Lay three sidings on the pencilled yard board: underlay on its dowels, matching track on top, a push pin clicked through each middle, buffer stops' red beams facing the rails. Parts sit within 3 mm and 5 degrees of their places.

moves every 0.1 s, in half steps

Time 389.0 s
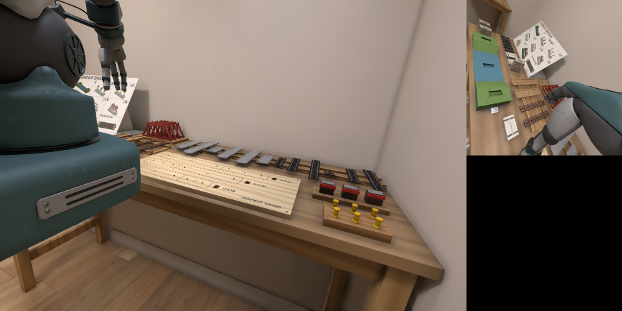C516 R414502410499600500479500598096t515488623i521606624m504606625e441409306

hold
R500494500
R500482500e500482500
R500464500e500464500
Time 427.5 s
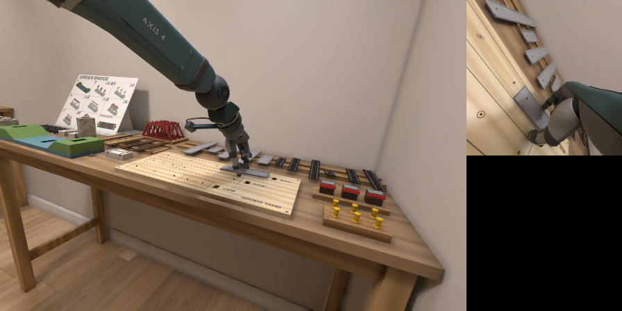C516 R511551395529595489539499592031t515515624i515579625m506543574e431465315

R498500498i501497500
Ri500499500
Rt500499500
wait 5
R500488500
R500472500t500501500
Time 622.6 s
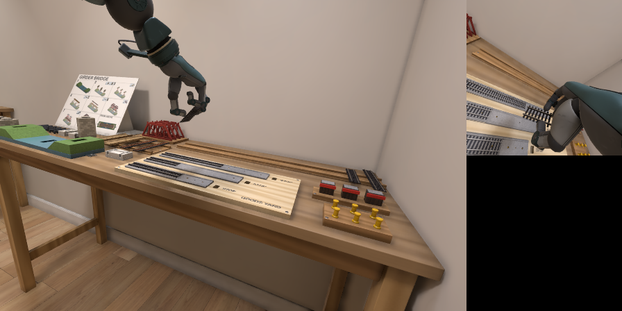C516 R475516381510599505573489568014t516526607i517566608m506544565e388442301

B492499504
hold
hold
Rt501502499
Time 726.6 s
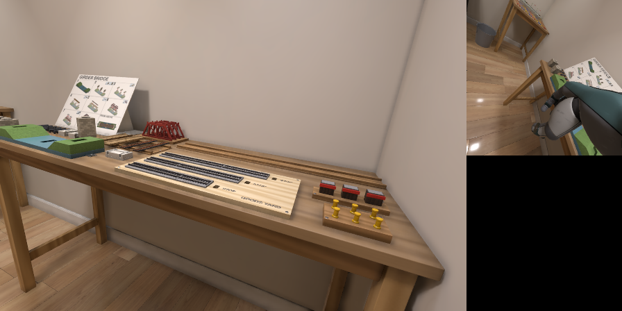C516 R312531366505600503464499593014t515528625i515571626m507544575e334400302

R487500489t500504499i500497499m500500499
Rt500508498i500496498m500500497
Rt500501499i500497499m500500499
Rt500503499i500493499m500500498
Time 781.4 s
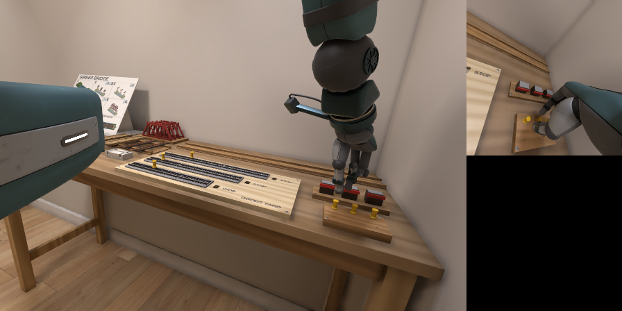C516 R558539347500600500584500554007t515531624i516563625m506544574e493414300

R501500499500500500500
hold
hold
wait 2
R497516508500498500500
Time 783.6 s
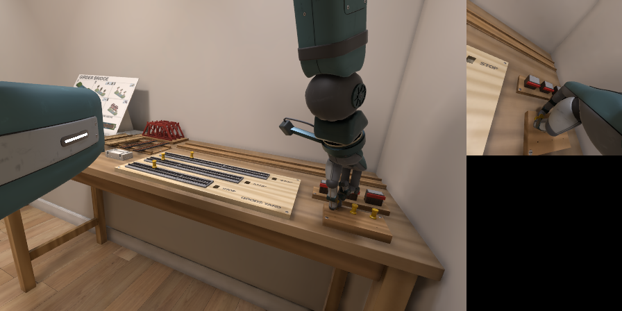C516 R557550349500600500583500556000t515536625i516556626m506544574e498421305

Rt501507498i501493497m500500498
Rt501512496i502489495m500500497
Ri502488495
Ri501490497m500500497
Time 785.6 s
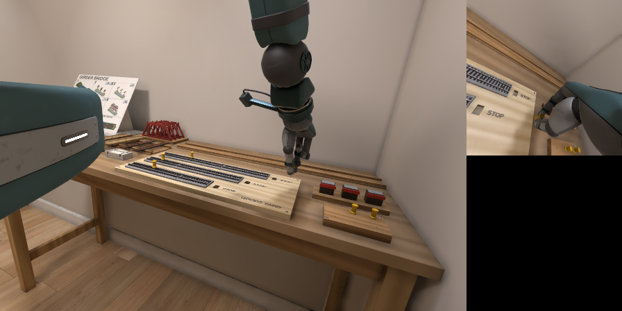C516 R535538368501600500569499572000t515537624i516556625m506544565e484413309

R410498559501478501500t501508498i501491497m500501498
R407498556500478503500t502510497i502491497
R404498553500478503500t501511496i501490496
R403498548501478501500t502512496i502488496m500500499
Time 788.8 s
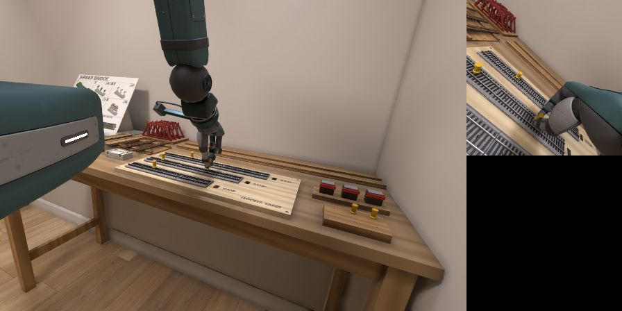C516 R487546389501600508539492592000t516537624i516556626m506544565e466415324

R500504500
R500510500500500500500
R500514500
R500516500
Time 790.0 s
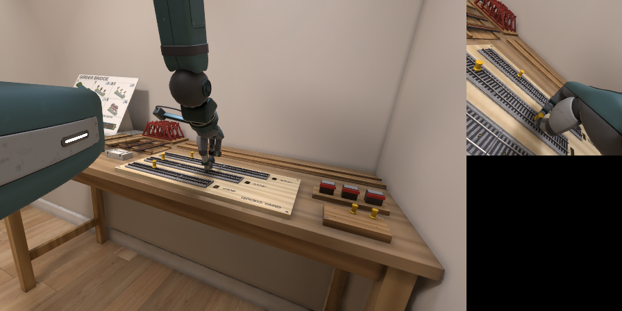C516 R487548389501600508540492592000t515537624i516555625m506545563e466417325

Rt501505499i501496499
Rm500500501
hold
hold
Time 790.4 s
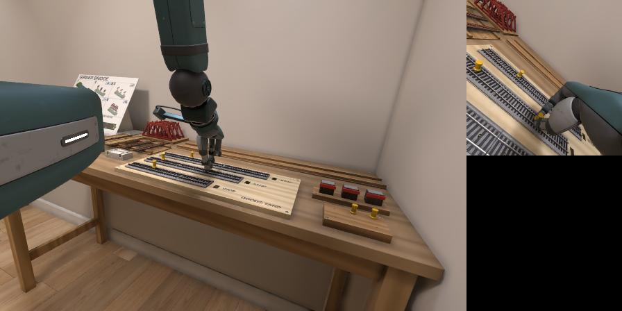C516 R487548389501600508539492592000t515537624i517556626m506545564e466417325

Rt500504499i500496499
Rt500501500i500498500
Rt500499500i500501500
Rt500497500i500503500
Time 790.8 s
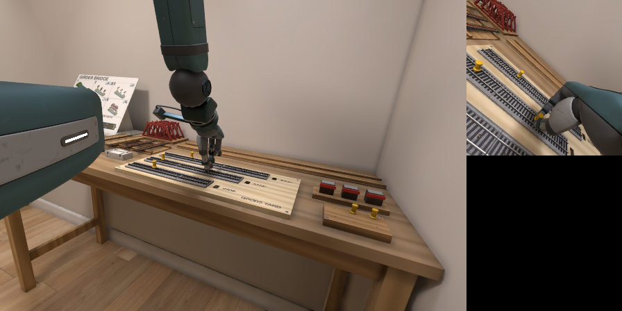C516 R487548389501600508539492592000t515536625i516556626m506545564e466417325

Rt501495500i500505500
Rt500493499i499507499m500500502
Rt500497500m500499506
Ri499503500m500499505
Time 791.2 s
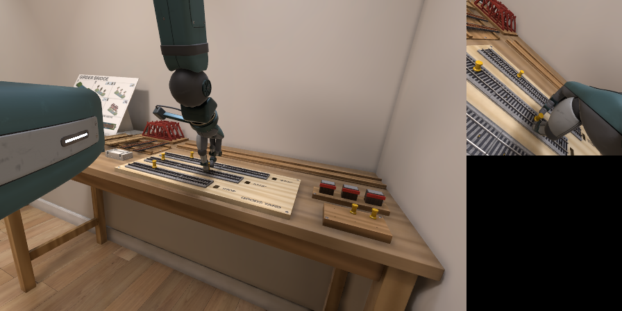C516 R487548389501600508540492592008t515530624i516563625m507544568e466417325

hold
Rm500500502
Rm500500502
Rm500500502
Rm500500502
R501496499m500500502
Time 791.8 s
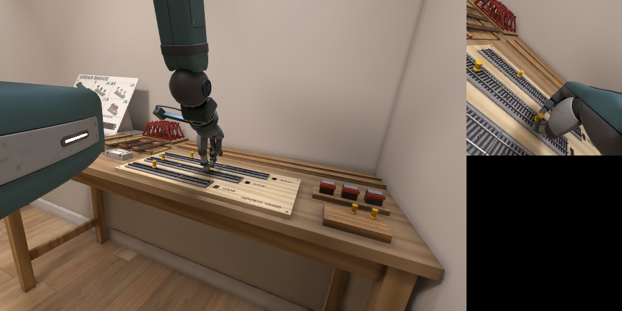C516 R487548389501600508540492592008t515531625i515563626m507544572e466417325

R501486499m500500502
R504474499
R520466495500504500500m500500502
R546464491499510501500
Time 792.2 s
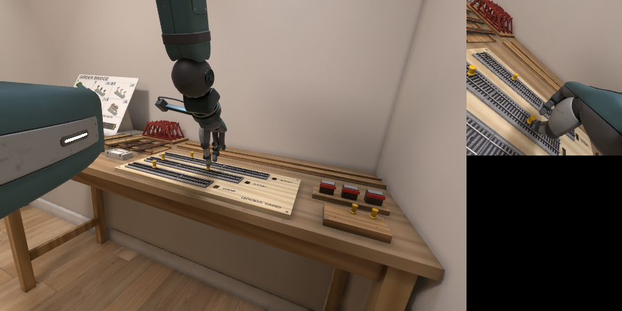C516 R490543388501600508541492591008t515531625i515563626m507544574e466414322

R571476483499516501500
R590488477497518500500
R599496471497520500500
R600498467497522500500
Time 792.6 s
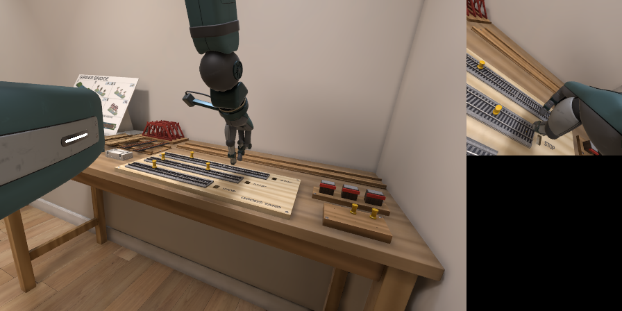C516 R508540383501600506553494584008t515531625i515563626m507544575e472412317

R599498460497522500500
R599498457497520500500
R595498453497520500500
R594498451497520500500
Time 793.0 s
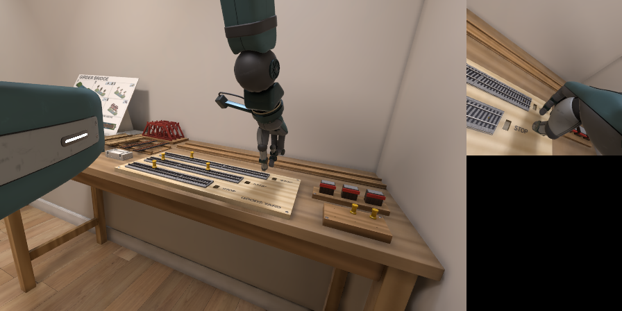C516 R527540375501600504565496576008t515531625i515563626m507544575e480413314

R591498446497520500500
R590498441497520500500
R587498438499520501500
R585498435499520501500
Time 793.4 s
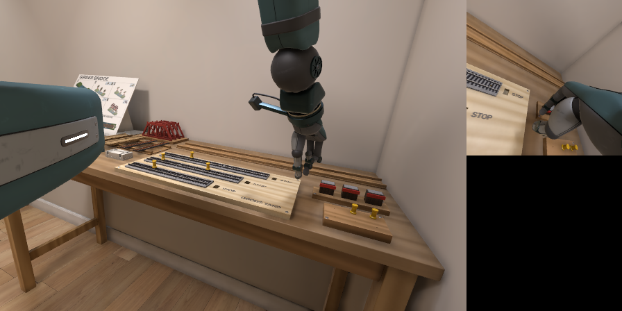C516 R545540363501600502576498565008t515531625i515563626m507544575e487415308

R583498431499520501500
R579498430497520500500
R572498431497518500500
R563498436497516500500
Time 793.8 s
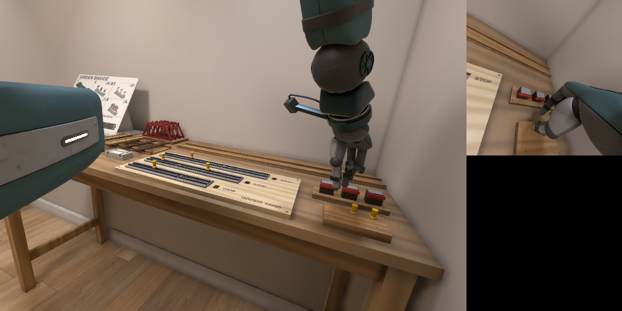C516 R560539350500600501584499555008t515531625i515563626m507544575e494416303

R549500447499512501500
R536500462500510500500
R518500478
hold
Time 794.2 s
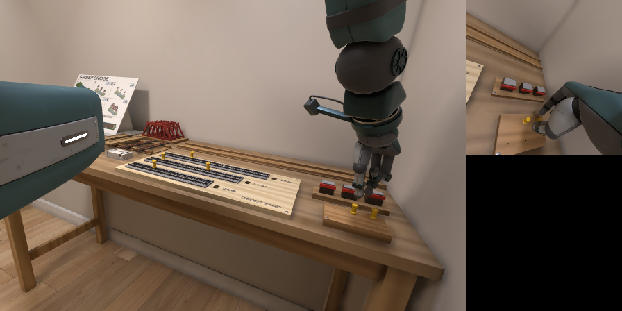C516 R566539344500600501587500550008t515531625i515563626m507544575e497417299

hold
hold
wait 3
R498516507500498500500
R495532515500496500500
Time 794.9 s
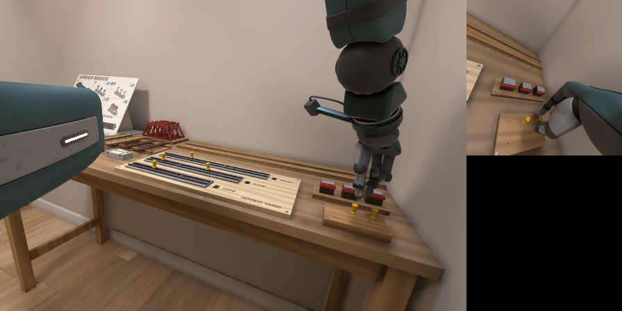C516 R566540344500600500587500550008t515531625i515563626m507544575e497417299

R495540515
R498536510500498500500
R500526503
R499518501
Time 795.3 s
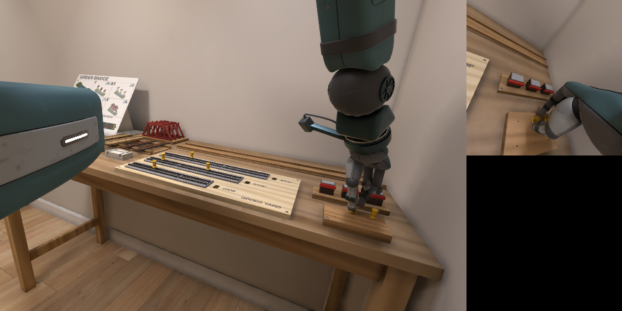C516 R566547346500600500586500552008t515531625i515563626m507544575e500422302

R497512500
R500508500
R501504499
hold
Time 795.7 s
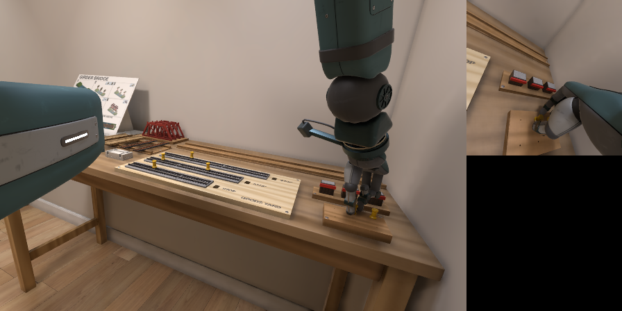C516 R565549346500600500586500552008t515531625i515563626m507544575e501423303

hold
Rt500505500i501493500
hold
Rt500505500i501493500
Rt500505500i501493500
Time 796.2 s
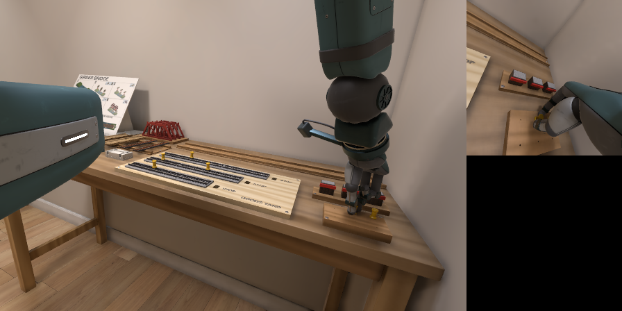C516 R565550346500600500586500552000t515535625i516557626m507544575e501423303

Rt500505500i501493499
Rt500504499i500495498m500500499
Rt501508497i501491496m500500497
Rt501514494i502487494
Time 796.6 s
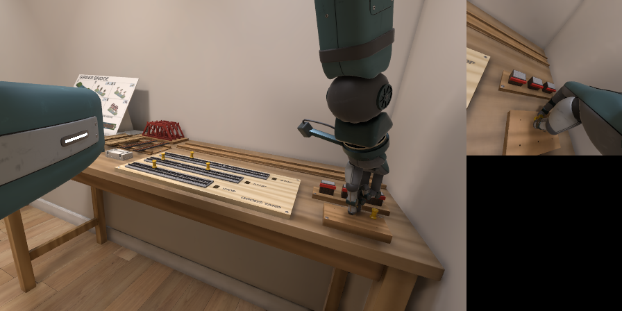C516 R565549346500600500586500552000t515536625i516555626m507544574e501423303

Rm500500497
Rt501514495i502486495m500500497
Rm500500497
Rt502513496m500500497
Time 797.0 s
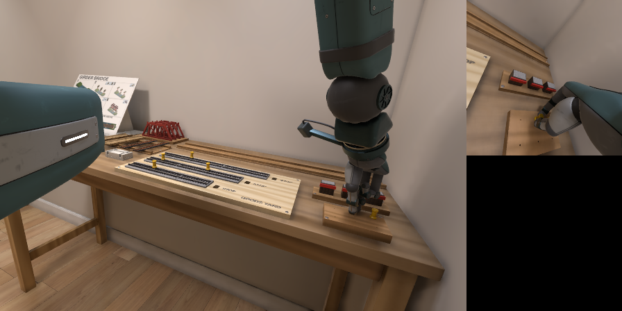C516 R565549346500600500586500552000t515537624i516555626m507544570e501423303

hold
R500496500m500500497
R500490500
R499480501
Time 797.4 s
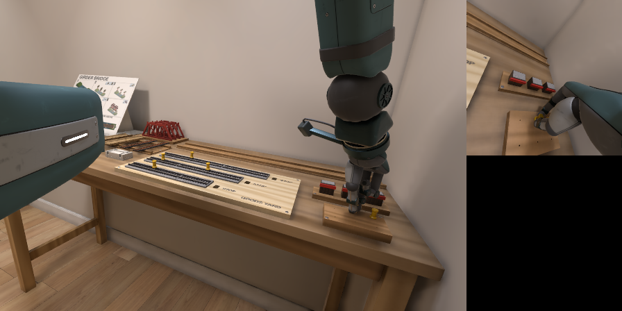C516 R566549346500600500586500552000t515537624i516554626m507544566e501423303

R497470500m500500497
R490462507500498500500
R475454517500494500500
R455460534500490500500m500501498
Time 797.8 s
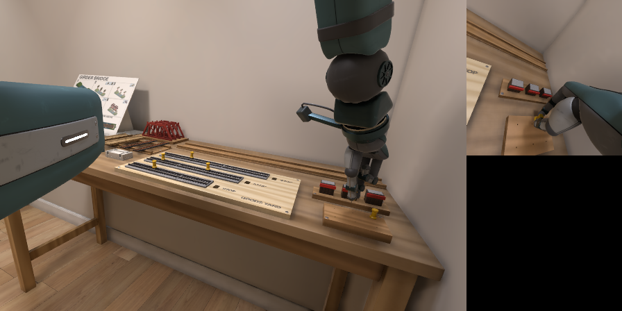C516 R563541348501600500585499553000t515537624i516554626m507544564e496418301

R433478545499484501500
R419494553499482501500
R411500554500480500500
R409500551500480500500
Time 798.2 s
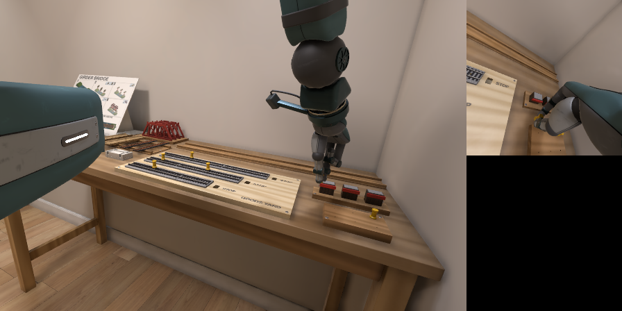C516 R548538357500600500578500563000t515537624i516554626m507545563e489413305

R408498547500480500500
R405500544501480501500
R402500541501480501500
R401498537500480500500
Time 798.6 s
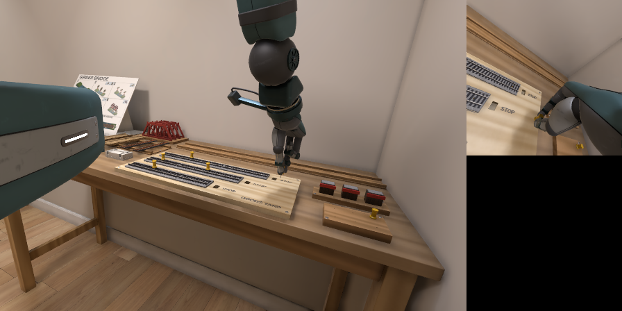C516 R529538366501600500568499574000t515537624i516554626m507545562e481411308

R398498531500478500500
R397500527499478501500
R397500524500478503500
R397500518501480501500
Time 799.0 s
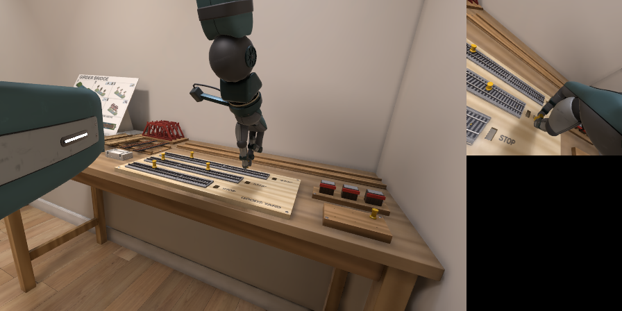C516 R509538371500600500555500583000t515537624i516554626m507545562e472408311

R395498513501478501500
R396500509500478500500
R399504506499478501500
R421512502499482501500
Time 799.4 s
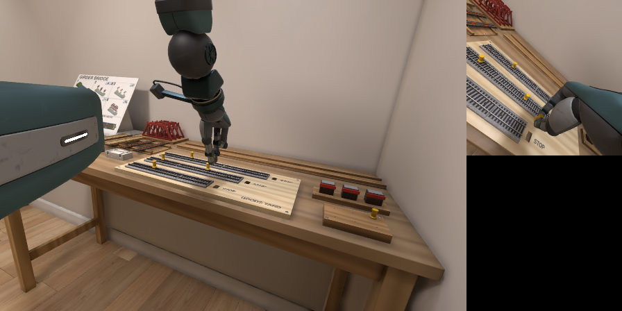C516 R489538373501600500542500591000t515537624i516554626m507545562e464406312

R450526499
R477532502501496501500
R491528502
R497516500
